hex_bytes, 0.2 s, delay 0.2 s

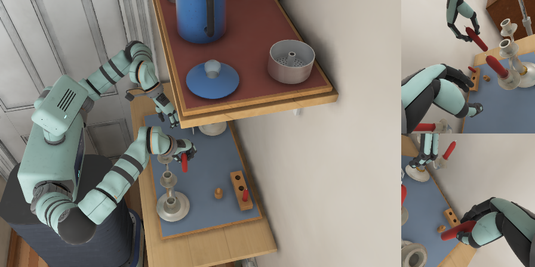R -79 953 668, 1 100 0, 87 -1 50, 13, tips 13 27 104, 20 52 105, 5 53 105. L -141 959 829, -1 100 0, -81 -1 59, 33, tips 12 -17 104, 20 -62 105, 5 -62 105. Base. Camera 1273, -2 78 63, 100 3 0

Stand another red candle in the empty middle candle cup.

85571283A800803773FFF800800800800800800800800800800800800800800800979800800800800800800800800800800800800
